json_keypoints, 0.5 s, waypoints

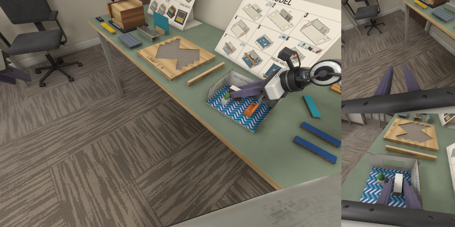R 503 -385 35, 60 35 -71, 50 -87 -1, 32. L 648 338 140, 64 2 -77, 3 -100 0, 32. Base. Camera 143 -20 450, 61 -17 -78, -26 -96 0
{"right": {"points": [430.1, -427.6, 120.8, 489.6, -362.8, 35.2, 515.5, -407.8, 34.8]}, "left": {"points": [571.7, 335.3, 232.7, 649.2, 312.1, 140.3, 647.4, 364.0, 140.4]}, "base": [0.0, 0.0, 0.000]}

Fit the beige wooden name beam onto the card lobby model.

{"right": {"points": [455.3, -365.1, 205.8, 538.0, -341.0, 118.3, 535.8, -392.9, 117.3]}, "left": {"points": [571.7, 335.1, 232.8, 649.2, 312.0, 140.3, 647.4, 364.0, 140.4]}, "base": [-0.1, 0.0, 0.000]}
